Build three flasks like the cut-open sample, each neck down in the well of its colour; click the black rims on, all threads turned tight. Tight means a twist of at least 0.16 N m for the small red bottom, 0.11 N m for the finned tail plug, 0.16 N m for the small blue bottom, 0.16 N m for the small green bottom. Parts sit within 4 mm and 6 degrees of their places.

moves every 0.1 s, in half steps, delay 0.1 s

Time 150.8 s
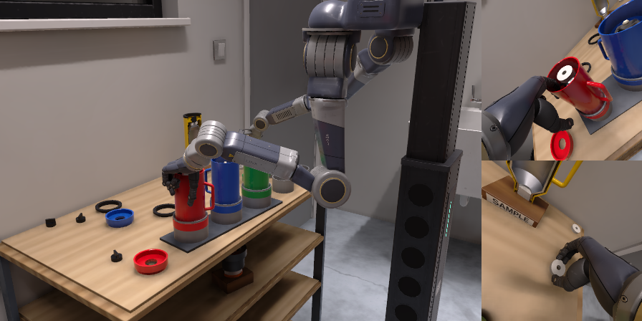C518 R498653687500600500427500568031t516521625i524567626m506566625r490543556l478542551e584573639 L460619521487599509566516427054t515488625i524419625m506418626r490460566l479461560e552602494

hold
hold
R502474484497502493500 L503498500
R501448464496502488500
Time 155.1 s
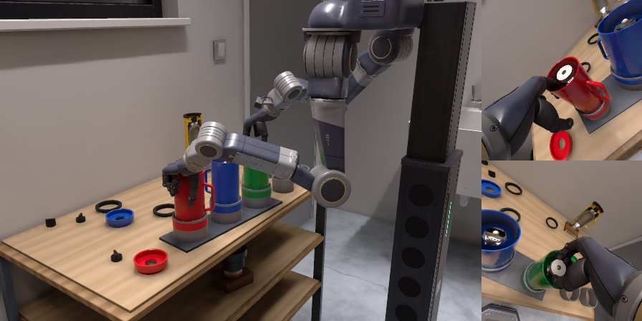C518 R511606591499600500426499567031t515521625i524567625m506566624r490543556l478542551e579579630 L460619521487599509566516426054t515488625i524418625m506418626r490460566l479461560e552602495

Li500499500
hold
hold
R506502499 Li500499501
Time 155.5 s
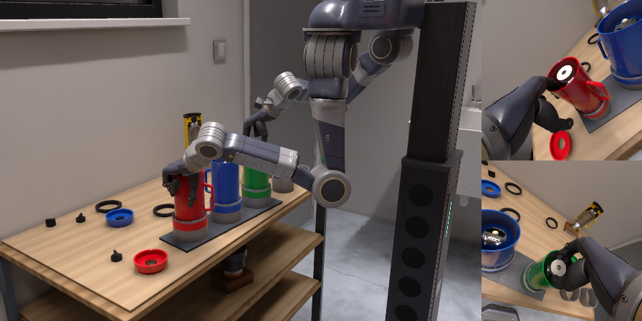C518 R511606591499600500426499567031t516521625i524567625m506566624r490543556l478542551e580579630 L460619521487599509566516426054t515488625i523418625m506418626r490460566l479461560e552602495

R506496499 Li500500501
R503494500
R503492500
R503492500
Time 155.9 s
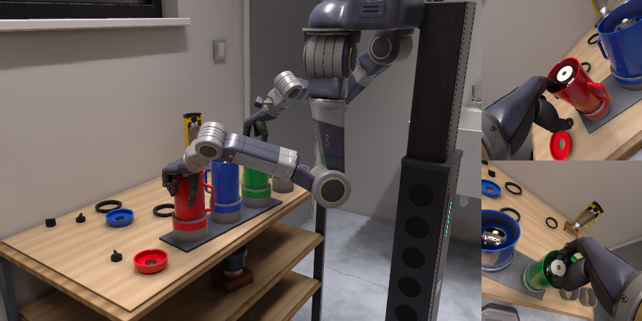C518 R511605591500600500426500567031t516521625i524567625m506566625r490543556l478542551e579578630 L460619521487599509566516426054t515488625i523420626m506418626r490460566l479461560e552602494

hold
Li501498500
hold
Li501497500
R505502503 Li501497499
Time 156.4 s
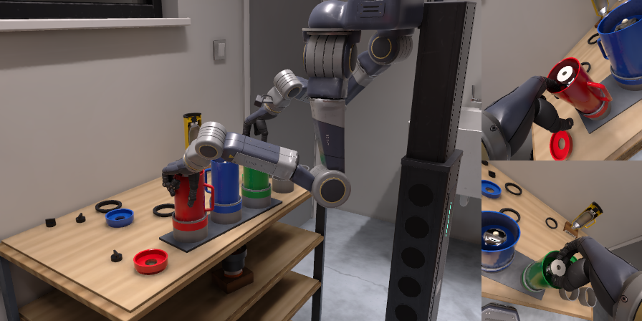C518 R511604591500600500426500567031t516521625i524567625m506566625r490543556l478542551e579578630 L460619521487599509566516426054t515488625i524419626m506418626r490460566l479461560e552602495

R505506506
R505508503e505498506
R504510501 Li500498500
Li500499500
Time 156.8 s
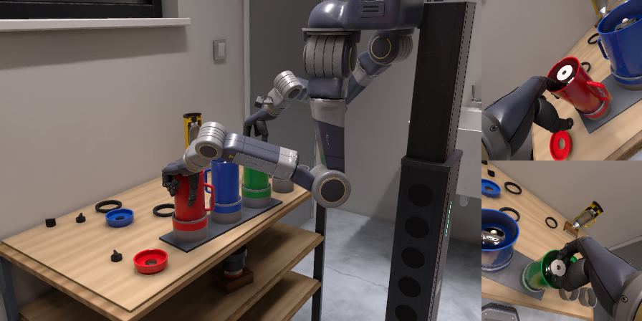C518 R511605592500600500426500567031t516521625i524567625m506566625r490543556l478542551e580578631 L460619521487599509566516426054t515488625i524418625m506418626r490460566l479461560e552602495

R502504501
R502502501
hold
Rt500512498i499493499m500496499
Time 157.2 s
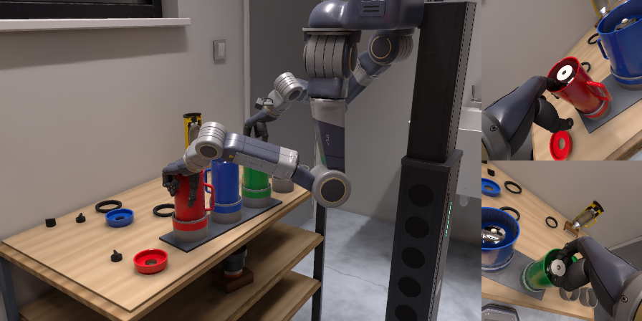C518 R511606592500600500426500567031t516521625i524567625m506566625r490543556l478542551e580578631 L460619521487599509566516426054t515488625i524418625m506418626r490460566l479461560e552602495

Rt500504500i500498500m500499500
Rt500499500i500501500m500501500 Li500499500
Rt500498500i500502500m500502500 Li500500501
Rt500497500i500503500m500503500
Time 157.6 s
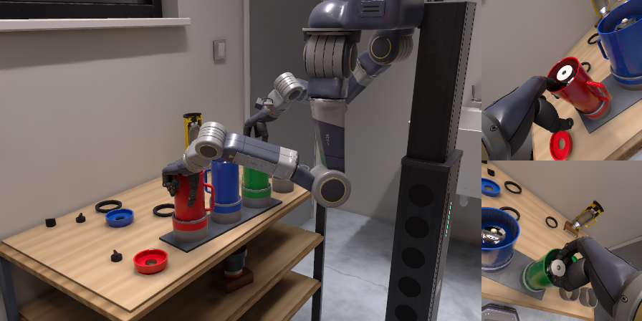C518 R511606592500600500426500567033t515519625i524568626m506567625r490543556l478542551e580578631 L460619521487599509566516426054t515488625i524418625m506418626r490460566l479461560e552602495

Rt500496500i500504500m500505500
Rt500495499i500506499m500510500r500498504l500499501 Li500499500
Ri500505500m500512501r500499503l501498505
Rt500494500m500513501r500498507l500499504
